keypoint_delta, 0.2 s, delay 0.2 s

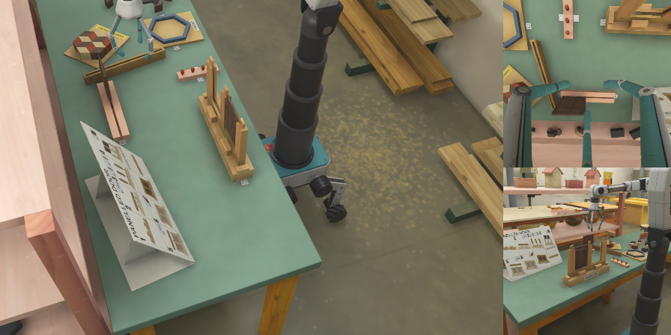R -300 1126 1282, 0 100 0, -12 0 -99, 78, tips 0 -46 199, 39 23 199, -39 23 200. Base. Camera 1374, 5 80 59, 100 -6 0

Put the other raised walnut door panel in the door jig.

R460508504529500488468502515t500500500i500500500m500500500 B500500500
